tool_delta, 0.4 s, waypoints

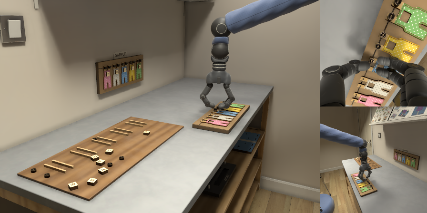R 264 381 1285, 0 100 0, 99 0 -15, 15, tips 0 -20 159, 15 18 160, -15 18 160. Base. Camera 418, 0 28 96, 100 -1 0

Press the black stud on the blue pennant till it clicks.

R505513504500500500501t500500500i500501500m500500500 B500500500
